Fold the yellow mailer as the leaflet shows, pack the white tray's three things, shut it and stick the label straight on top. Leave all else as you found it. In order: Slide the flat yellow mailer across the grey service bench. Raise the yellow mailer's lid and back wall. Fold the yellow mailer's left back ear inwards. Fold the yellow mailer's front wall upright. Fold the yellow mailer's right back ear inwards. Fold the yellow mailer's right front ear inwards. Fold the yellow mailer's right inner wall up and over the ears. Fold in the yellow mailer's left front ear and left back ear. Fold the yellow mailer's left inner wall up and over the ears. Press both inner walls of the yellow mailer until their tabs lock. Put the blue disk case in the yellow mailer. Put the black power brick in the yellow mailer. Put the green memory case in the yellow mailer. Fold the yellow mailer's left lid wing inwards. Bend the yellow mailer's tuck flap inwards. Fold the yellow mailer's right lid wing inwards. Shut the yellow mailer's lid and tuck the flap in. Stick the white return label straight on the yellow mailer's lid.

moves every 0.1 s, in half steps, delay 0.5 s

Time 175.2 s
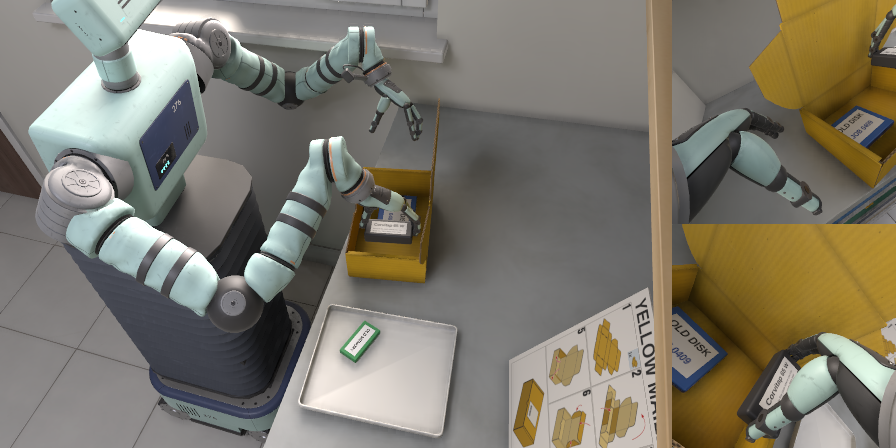C549 R507710425500600500598500481080t512488602i518589604m504588605e440690373 L514710493485591461407500536081t513510603i518411604m504410605e450717550

R497546497500498500500
R497562497
R496566499
R496558499
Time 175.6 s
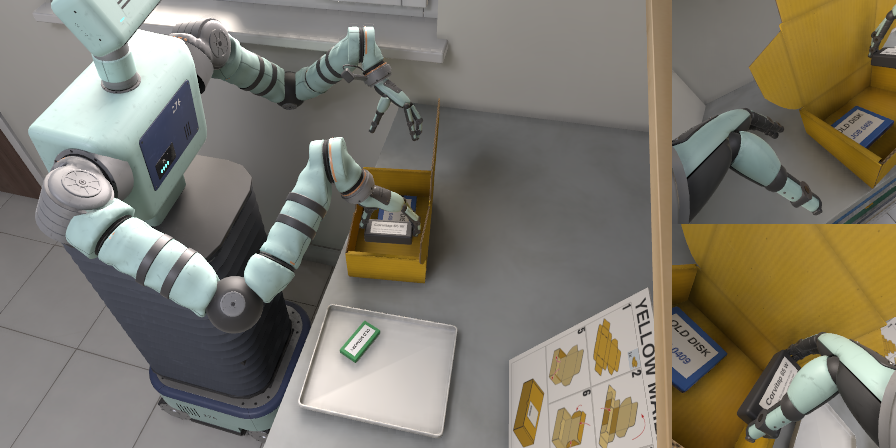C549 R507711425500600500598500481080t513488602i518589604m504589605e440691373 L514710493485591461407500536081t513510603i518411604m504410605e450717550

R497544497
R499528499
R497516500
Rt498514503i500487504m500491501
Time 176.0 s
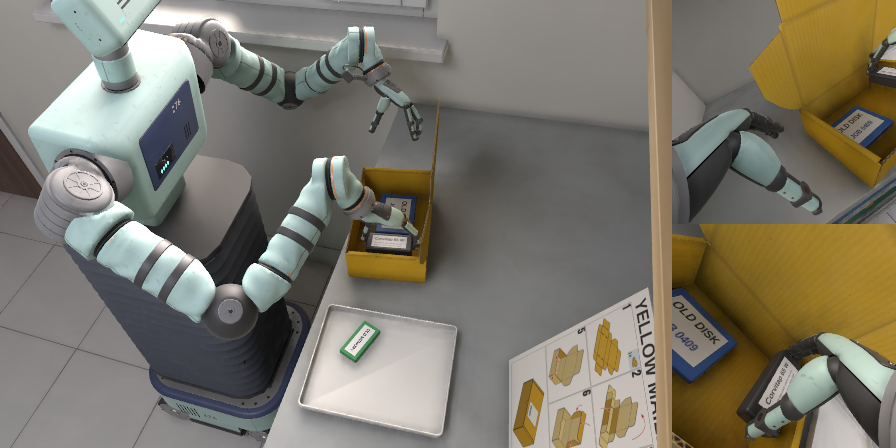C549 R506724425500600500598500482080t513488603i518590604m503589605e436697373 L514710493485591461407500536081t513510603i518411604m504410605e450717550

hold
hold
hold
Rt500508502i500494502m500496500
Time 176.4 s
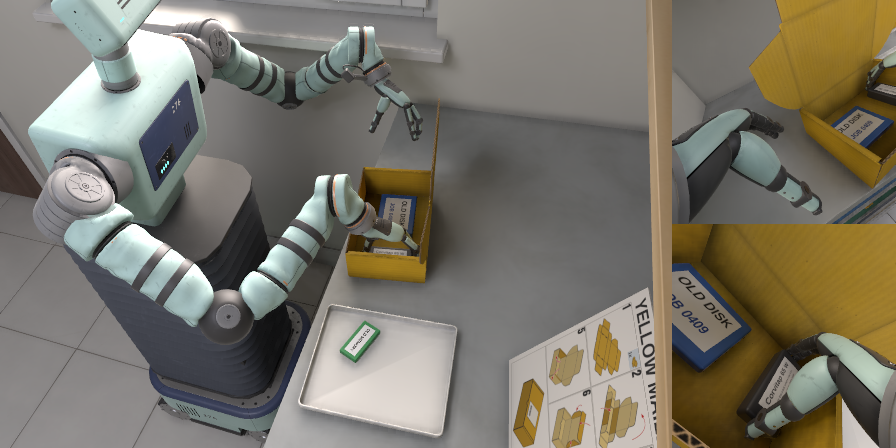C549 R506732425500600500598500482080t513488603i518590604m503589605e434700373 L514710493485591461407500536081t513510603i518411604m504410605e450717550

Rt500501500i500501500m500501500
Rt501500500i500502499m500502500
Rt500499499i500502499m500502499
Rt500498500i500503499m500502499
Ri500503498m500503498
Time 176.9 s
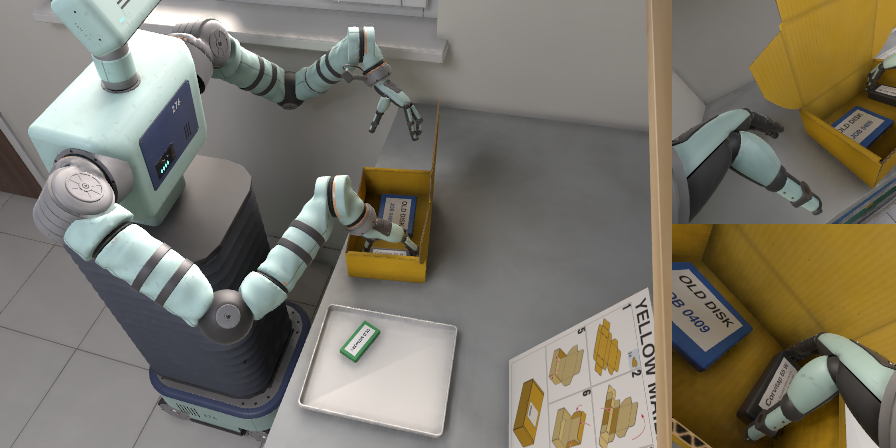C549 R506732425500600500598500482080t512487602i518590604m503588606e434700373 L514710493485591461407500536081t513510603i518411604m504410605e450717550

Rt500494497i500509494m500507496
Rt500497497i500509494m500505497
Rt500499498i500507495
Rt500501500i500502498
Ri500500499
